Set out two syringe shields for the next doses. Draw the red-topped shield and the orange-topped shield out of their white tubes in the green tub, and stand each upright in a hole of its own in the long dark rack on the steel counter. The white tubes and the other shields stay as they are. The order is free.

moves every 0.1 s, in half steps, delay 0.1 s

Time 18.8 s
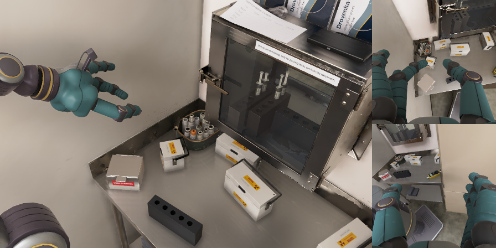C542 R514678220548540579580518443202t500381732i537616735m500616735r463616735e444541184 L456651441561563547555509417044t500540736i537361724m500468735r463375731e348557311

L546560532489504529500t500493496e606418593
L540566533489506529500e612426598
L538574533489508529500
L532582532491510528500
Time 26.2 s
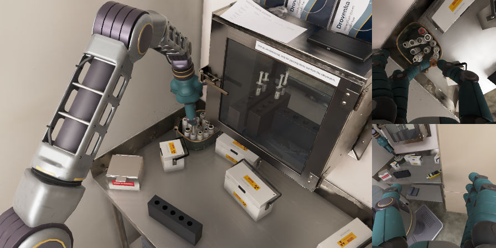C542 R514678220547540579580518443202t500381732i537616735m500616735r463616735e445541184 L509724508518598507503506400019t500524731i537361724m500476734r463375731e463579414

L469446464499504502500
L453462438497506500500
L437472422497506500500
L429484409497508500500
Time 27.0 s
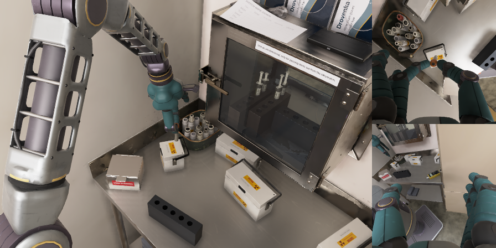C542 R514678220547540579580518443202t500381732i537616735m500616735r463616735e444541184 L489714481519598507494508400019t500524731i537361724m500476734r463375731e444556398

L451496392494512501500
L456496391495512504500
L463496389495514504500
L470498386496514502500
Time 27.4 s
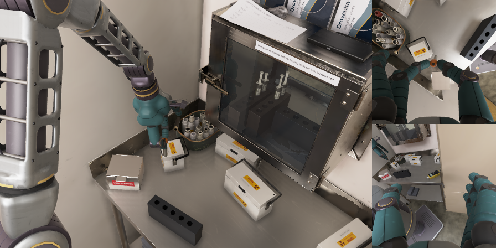C542 R514678220547540579580518443202t500381732i537616735m500616735r463616735e444541184 L478713457519598505485507401019t500524731i537361724m500476734r463375731e428546385

L475500385494514501500
L482500385494514501500
L487500389496516502500
L492506397496516502500
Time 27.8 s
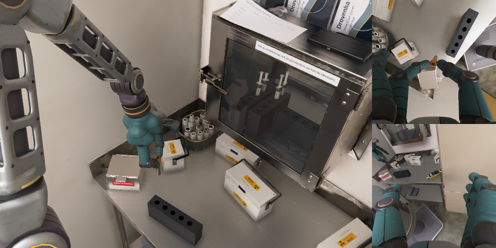C542 R514678220547540579580518443202t500381732i537616735m500616735r463616735e444541184 L474714437519598503477508403019t500524731i537361724m500476734r463375731e419542378

L492510409494512501500
L494520432494510501500
L495524455
L497524476496504502500
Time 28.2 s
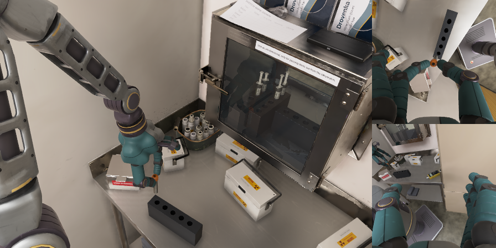C542 R514679220547540579580518443202t500381732i537616735m500616735r463616735e444541184 L473717421519598501468507405019t500524731i537361724m500476734r463375731e412540373

L497518491
L498512499
L498510499
L498506499
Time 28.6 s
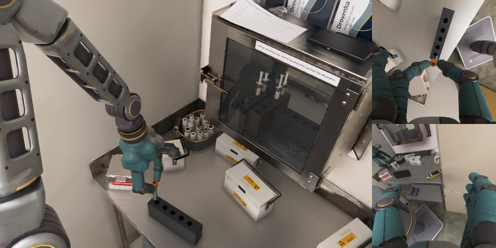C542 R514678220547540579580518443202t500381732i537616735m500616735r463616735e444541184 L473722419518598499467505406019t500524731i537361724m500476734r463375731e417542377

L497506498
L496506499
L498506499
hold
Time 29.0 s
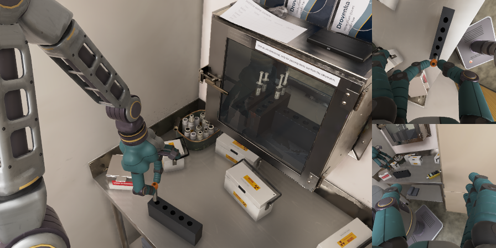C542 R514679220547540579580518443202t500381732i537616735m500616735r463616735e444541184 L473724418518598499467505406019t500524731i537361724m500476734r463375731e419542378

L498498499
hold
hold
hold
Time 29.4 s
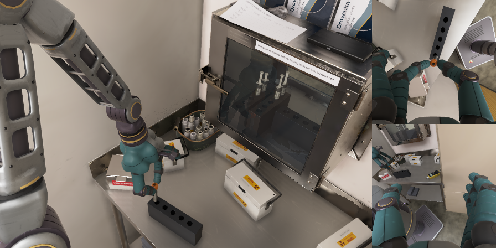C542 R514678220547540579580518443202t500381732i537616735m500616735r463616735e444541184 L473724418518598499467505406019t500524731i537361724m500476734r463375731e419542378

hold
L499498502
hold
hold
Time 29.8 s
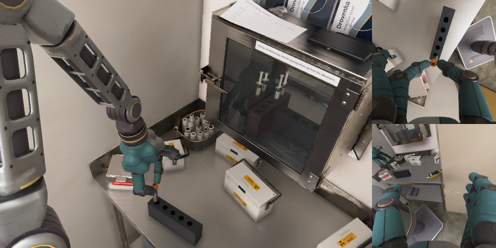C542 R514679220547540579580518443202t500381732i537616735m500616735r463616735e444541184 L473724419518598499467505406019t500524731i537361724m500476734r463375731e419542378

hold
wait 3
L498498499
L501502498
L503504500
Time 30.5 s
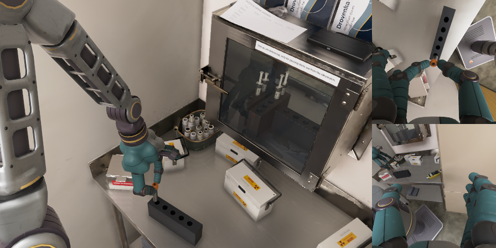C542 R514678220547540579580518443202t500381732i537616735m500616735r463616735e444541184 L473724419518598499467505406019t500524731i537361724m500476734r463375731e420542378

L503506500
L501506498
L498508499
L498508499
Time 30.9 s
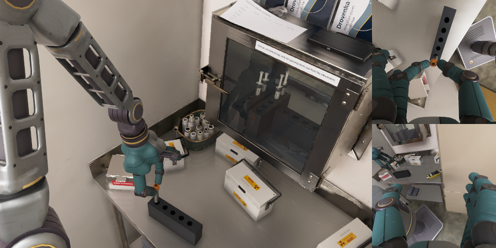C542 R514679220547540579580518443202t500381732i537616735m500616735r463616735e444541184 L474727419518598499467505406019t500524731i537361724m500476734r463375731e423543380

L497508500
L498506499
L498506499
L498508499
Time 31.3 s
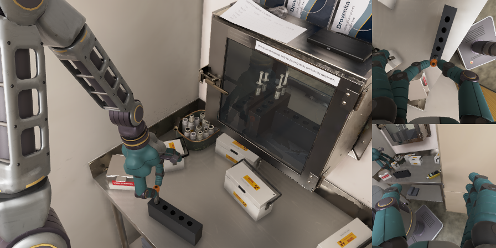C542 R514678220547540579580518443202t500381732i537616735m500616735r463616735e444541184 L474729419518598499467505406019t500524731i537361724m500476734r463375731e424544382

L497496500
L497492500
Lt500507503
Lt500510504
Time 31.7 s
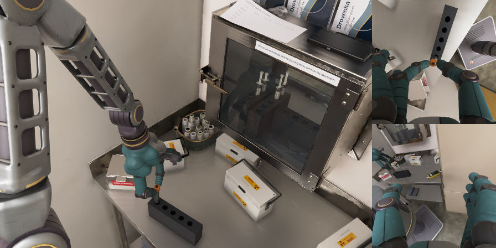C542 R514679220547540579580518443202t500381732i537616735m500616735r463616735e445541184 L474728419518598499467505406019t500523730i537361724m500476734r463375731e425544382

Lt500511505
hold
L498494499t500497500
L500492497t500488496m500506498
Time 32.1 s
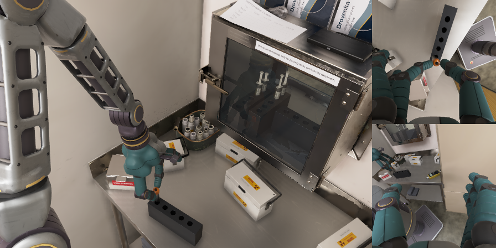C542 R514679220547540579580518443202t500381732i537616735m500616735r463616735e444541184 L474728419518598499467505406020t500535736i537361724m500487730r463375731e424544381

L499490494
L499494494t500490495
L498500496t500486494
L498506499t500484493
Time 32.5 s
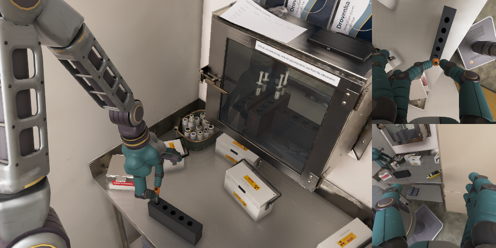C542 R514678220547540579580518443202t500381732i537616735m500616735r463616735e444541184 L474728418518598499467505406018t500531734i537361724m500484731r463375731e423543381

L498508499t500481492
L498508499t500480492
L497494498t500481493
hold
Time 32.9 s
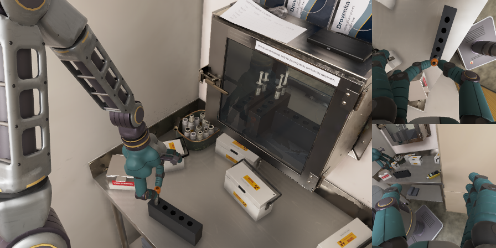C542 R514678220547540579580518443202t500381732i537616735m500616735r463616735e445541184 L474729418518598499467505406018t500524730i537361724m500478733r463375731e425544382

L498492499
hold
hold
hold
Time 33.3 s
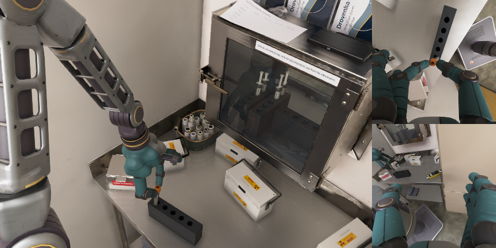C542 R514678220547540579580518443202t500381732i537616735m500616735r463616735e444541184 L474729418518598499467505406018t500521730i537361724m500475734r463375731e424544381

L497494500
L497490500
L498488503
L499494502
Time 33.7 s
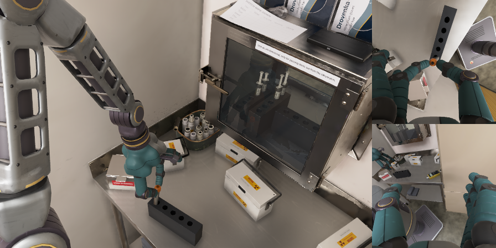C542 R514678220547540579580518443202t500381732i537616735m500616735r463616735e444541184 L474728419518598499467505406018t500521730i537361724m500475734r463375731e424544381

L499502502
L498506499
L498508499
L497508498
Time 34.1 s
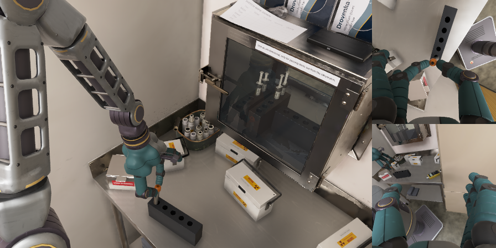C542 R514679220547540579580518443202t500381732i537616735m500616735r463616735e444541184 L474729419518598499467505406018t500521730i537361724m500475734r463375731e425544382

L497508498501500498500
L498496499500500500500
L500494497500500500500
hold
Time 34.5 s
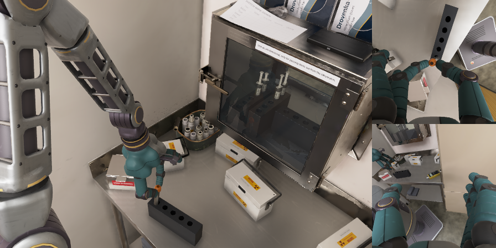C542 R514679220547540579580518443202t500381732i537616735m500616735r463616735e445541184 L474730419518598499467505406017t500519729i537361724m500474734r463375731e426544382

hold
hold
hold
L496490499501502498500
L496486499502506497500
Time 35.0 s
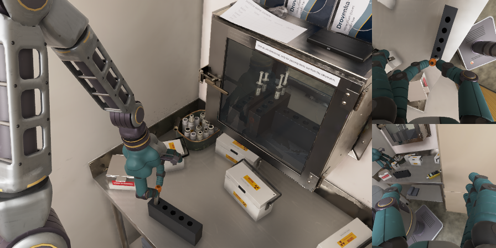C542 R514678220547540579580518443202t500381732i537616735m500616735r463616735e444541184 L474729419518598499467506406017t500520729i537361724m500474734r463375731e425544382

L494486498503516495500
L494492498505524493500
L493496500506528492500
L493496500507528490500
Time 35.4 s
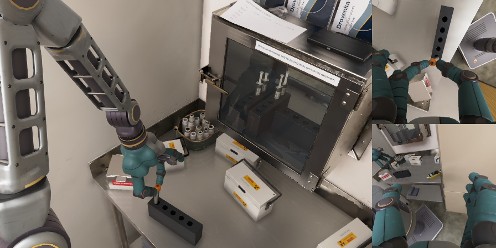C542 R514678220547540579580518443202t500381732i537616735m500616735r463616735e444541184 L474728419522598500456510411017t500520729i537361724m500474734r463375731e422543381

L491496499505530489500
L491496499505530489500
L491498499507530490500
L491498499506528492500
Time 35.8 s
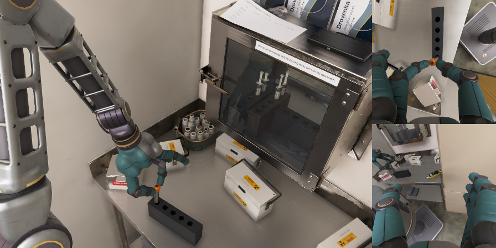C542 R514678220547540579580518443202t500381732i537616735m500616735r463616735e445541184 L473728419528596499441516421017t500520729i537361724m500474734r463375731e421544381

L493498500506524492500
L494496501505518493500
L497496498502512497500
L497496498501506498500
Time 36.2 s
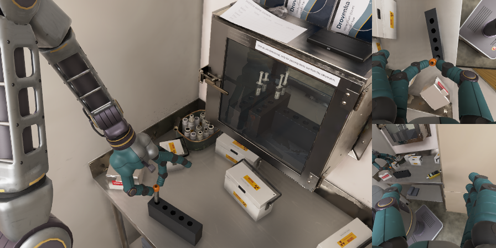C542 R514678220547540579580518443202t500381732i537616735m500616735r463616735e445541184 L472728419533594497429523433017t500520729i537361724m500474734r463375731e421544382

hold
hold
L498498499500500500500
hold
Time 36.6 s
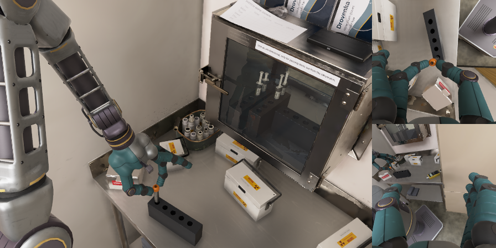C542 R514679220547540579580518443202t500381732i537616735m500616735r463616735e445541184 L472728419534594497428524435017t500520729i537361724m500474734r463375731e421544382

hold
hold
L498496496
L499496492
L499498492
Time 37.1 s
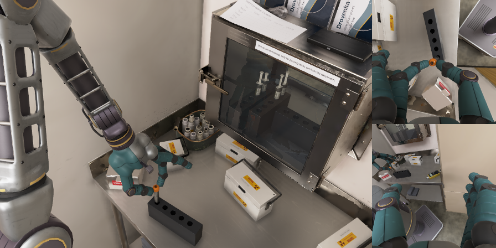C542 R514678220547540579580518443202t500381732i537616735m500616735r463616735e444541184 L472728418534594496428524435017t500520729i537361724m500474734r463375731e421544382

L499500494
L498502499
L498504499
L498504499
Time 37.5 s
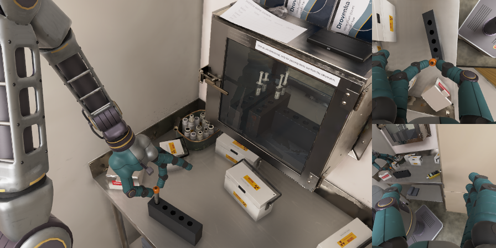C542 R514679220547540579580518443202t500381732i537616735m500616735r463616735e444541184 L472729418534594497428524435017t500520729i537361724m500474734r463375731e421544383

L498504499
L497504500
L497506500
L498508499
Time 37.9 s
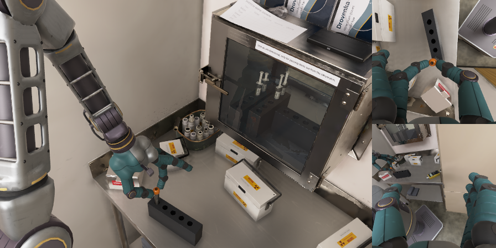C542 R514678220547540579580518443202t500381732i537616735m500616735r463616735e444541184 L472730418534594496428524435017t500520729i537361724m500474734r463375731e423545385

L497508498
L497508498
L496508499
L498508499
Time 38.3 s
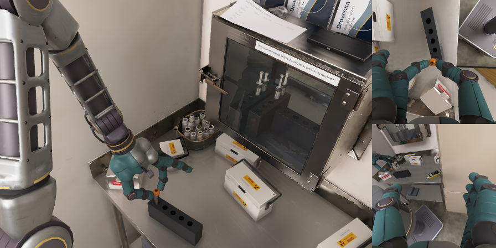C542 R514678220547540579580518443202t500381732i537616735m500616735r463616735e444541184 L472733418534594496428524435017t500520729i537361724m500474734r463375731e424546386

L498506499
L498506499
L498508499
L498508499
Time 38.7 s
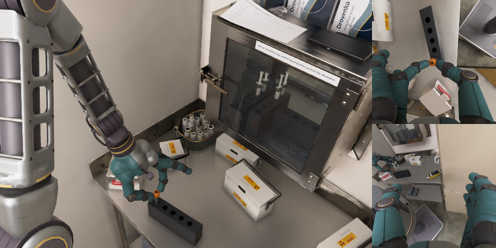C542 R514678220547540579580518443202t500381732i537616735m500616735r463616735e444541184 L472735418534594496428524435017t500520729i537361724m500474734r463375731e426548389

L498508499
L498508499
L498508499
L498508499
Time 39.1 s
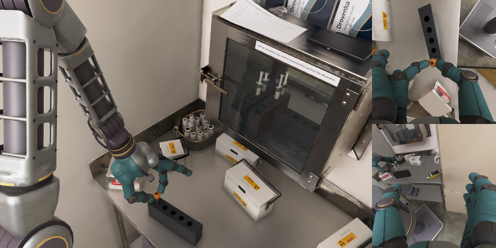C542 R514678220547540579580518443202t500381732i537616735m500616735r463616735e444541184 L472737418534594496428524435017t500520729i537361724m500474734r463375731e428549391

L497506500
L498496499
L498494499
hold
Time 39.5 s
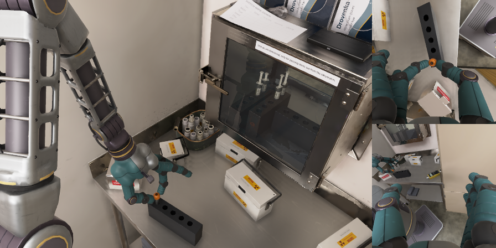C542 R514679220547540579580518443202t500381732i537616735m500616735r463616735e445541184 L472738418534594496428524435017t500519729i537361724m500474734r463375731e428550392

hold
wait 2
Lt500512500i500508504m500497500
L498496499500502500500t500511499i500515508m500494500
Lt500509497i500515508m500492500
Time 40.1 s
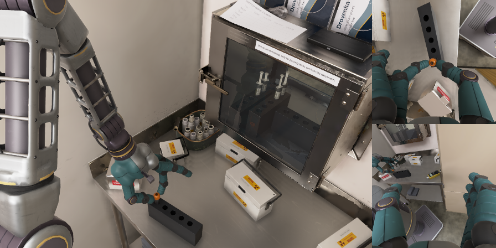C542 R514678220547540579580518443202t500381732i537616735m500616735r463616735e444541184 L472738418534594496428524435019t500521729i537362724m500474734r463375731e428550392

L498498499t500510500i500515507
Lt500505502i500515506m500499500
Lt500503504i500516506m500502500
Li500516505
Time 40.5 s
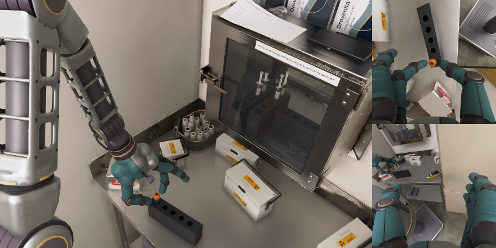C542 R514678220547540579580518443202t500381732i537616735m500616735r463616735e444541184 L472739418534594496427524436038t500533728i537381734m500467734r463375731e428550392

Lt500500502i500513504
Li500509502
Li500507501
Li500506500
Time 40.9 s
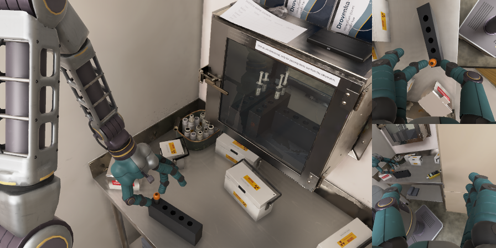C542 R514678220547540579580518443202t500381732i537616735m500616735r463616735e444541184 L472738418534594496427524436036t500534731i537397739m500469734r463375731e428550392

Li500506500
Li500506500
L498492499i500506500
L498482499i500506500
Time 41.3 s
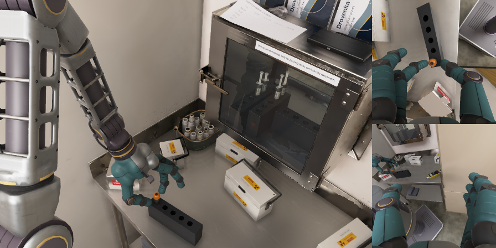C542 R514678220547540579580518443202t500381732i537616735m500616735r463616735e444541184 L472738418534594496427524436037t500534732i537406739m500469734r463375731e428550392

L498466499i500506500
L498446499i500506500
L501434508500496497500i500506500
L508432523499490494500i500506499
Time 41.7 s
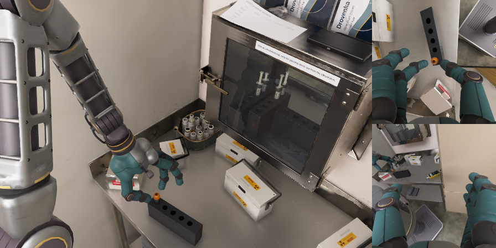C542 R514678220547540579580518443202t500381732i537616735m500616735r463616735e444541184 L473729418535594497428524435036t500534732i537414739m500469734r463375731e422545383

L517442549496482492500i500505499
L531454575495474487500i500505499
L539466595494468484500i500506499
L540474603494464481500i500506499
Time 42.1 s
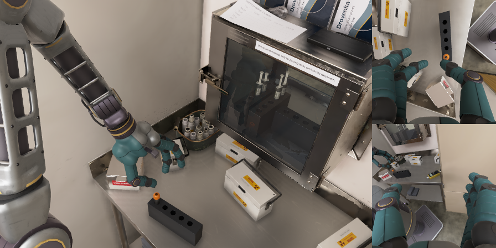C542 R514679220547540579580518443202t500381732i537616735m500616735r463616735e445541184 L479719431542591500442527423036t500534732i537421738m500469734r463375731e420544381

L542480605494462481500i500506499
L545482604495462482500i500505499
L547484604495462482500i500505499
L549488605498462482500i500505499
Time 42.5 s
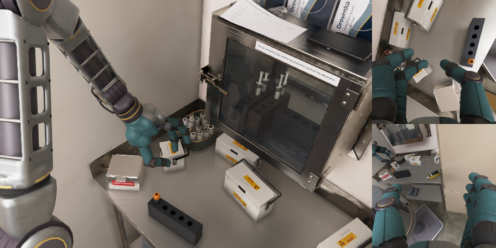C542 R514678220547540579580518443202t500381732i537616735m500616735r463616735e445541184 L487717450549587506463527411036t500534732i537427737m500469734r463375731e424547387

L551494606497462483500i500505498
L553498605497464483500i500505498
L556500605494464484500i500504499
L556506602496466485500
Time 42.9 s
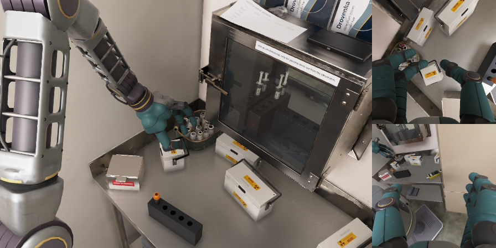C542 R514678220547540579580518443202t500381732i537616735m500616735r463616735e444541184 L498716471555582514489524403036t500534732i537434735m500469734r463375731e432553396

L560510600496466485500i500501500
L561516598496466488500
L562518597495468489500
L563522595495470489500
